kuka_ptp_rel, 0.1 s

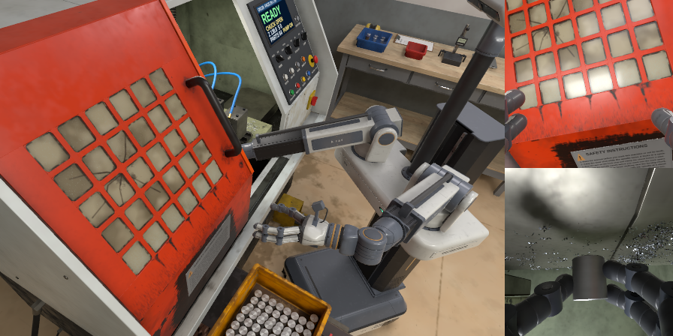R joints 19 71 186 -53 -26 -26, 737 -500 843, 60 -58 -55, 70 72 0, 22, tips 0 -20 145, 12 19 146, -12 19 146. L joints 22 100 29 76 -63 -4, 650 179 1230, 77 -63 -13, -63 -70 -33, 109, tips 0 64 146, 12 -62 147, -12 -62 147. Torso joints 671. Camera 884 618 1862, -27 -68 -68, -95 31 8

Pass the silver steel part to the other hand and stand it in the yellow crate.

R: PTP_REL {A1 -0.35, A2 1.39, A3 -18.0, A4 4.63, A5 -0.26, A6 -7.33}
R: GRIP(6.7)
L: PTP_REL {A1 -1.68, A2 1.77, A3 -2.4, A4 -4.04, A5 -0.41, A6 4.61}
L: GRIP(93.9)
L: SET_thumb({thumb_x 0.0, thumb_y -1.9, thumb_z 0.0})
L: SET_index({index_x 0.0, index_y 3.9, index_z -0.1})
L: SET_middle({middle_x 0.0, middle_y 3.9, middle_z -0.1})
